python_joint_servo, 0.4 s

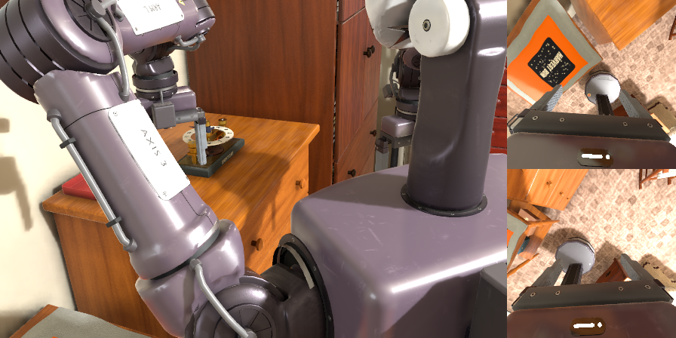R joints 156 45 -137 116 -78 40 146, 417 -251 134, 0 0 -100, 0 -100 0, 110. L joints 158 23 -140 94 -78 58 139, 471 200 230, 0 0 -100, 0 -100 0, 110. Torso joints 697. Base. Camera -285 323 574, 85 -31 -43, -36 -93 -4
right.servo_j([2.716, 0.789, -2.387, 2.021, -1.368, 0.695, 2.548])
right.gripper.move(0.110)
left.servo_j([2.760, 0.396, -2.439, 1.635, -1.361, 1.017, 2.424])
left.gripper.move(0.110)
torso.move(0.697)
base.move(0.000, 0.000, 0.000)

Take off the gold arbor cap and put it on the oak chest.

right.servo_j([2.707, 0.791, -2.391, 2.028, -1.357, 0.684, 2.556])
left.servo_j([2.753, 0.407, -2.431, 1.650, -1.353, 1.003, 2.439])
torso.move(0.741)
